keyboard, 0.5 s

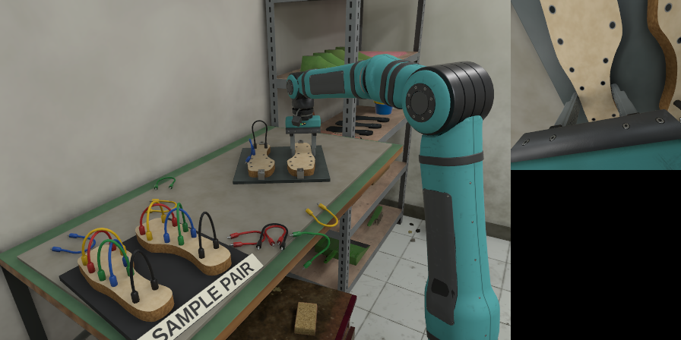R 132 454 1179, 0 100 -1, -99 0 10, 55. Camera 490, -2 39 92, 100 6 0

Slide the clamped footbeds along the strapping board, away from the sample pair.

> d40 w48 e15 x6
